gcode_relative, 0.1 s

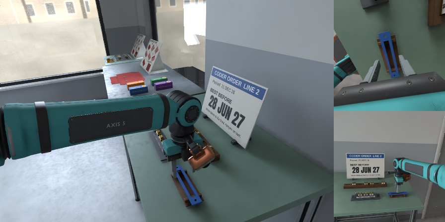R 435 158 64, 0 1 -100, 99 12 0, 52. Camera 316 -306 524, 15 88 -45, 98 -21 -7

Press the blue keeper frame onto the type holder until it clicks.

G91 G1 X0.8 Y-0.7 Z-5.0
